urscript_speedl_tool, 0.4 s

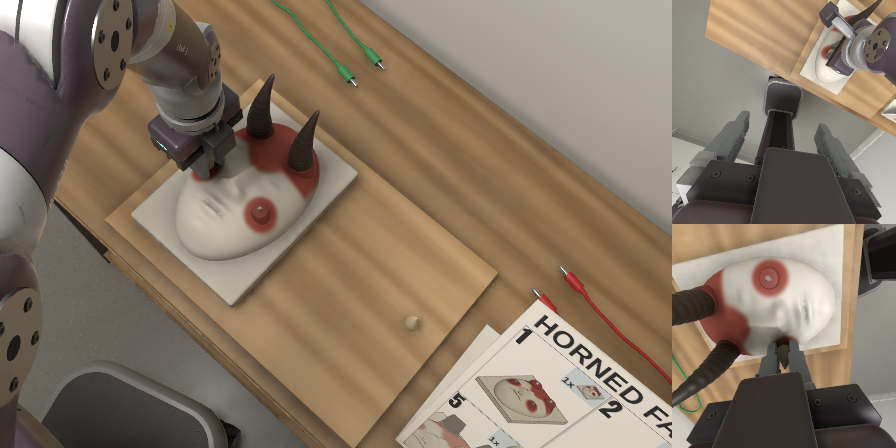R -117 755 360, -1 100 0, -66 -1 -75, 17. L -282 492 300, 0 100 0, 91 0 -42, 94. Base. Camera 857, 6 94 35, 100 -6 0

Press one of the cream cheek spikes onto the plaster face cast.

speedl(in_tool([0.000, 0.002, 0.015, 0.00, 0.00, 0.00]), a=5) # right
rq_move(255) # right
speedl(in_tool([-0.001, 0.000, 0.000, 0.00, 0.00, 0.00]), a=5) # left
rq_move(0) # left
set_base([0.000, 0.000, 0.000])
